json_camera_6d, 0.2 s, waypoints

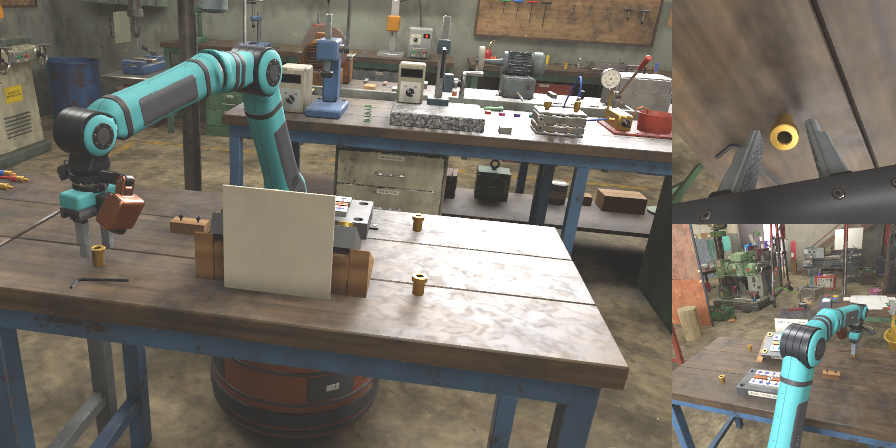R -463 43 1150, -5 93 36, 40 -31 86, 45. Base. Camera 524, 5 -93 -36
{"arm": {"position": [-0.463, 0.043, 1.150], "rotation": [-0.916, -0.190, 0.353, 0.398, -0.313, 0.863], "gripper": 0.045}, "base": [0.000, 0.000, 0.000]}

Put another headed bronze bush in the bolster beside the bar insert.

{"arm": {"position": [-0.463, 0.044, 1.151], "rotation": [-0.916, -0.190, 0.353, 0.398, -0.313, 0.863], "gripper": 0.005}, "base": [0.000, 0.000, 0.000]}
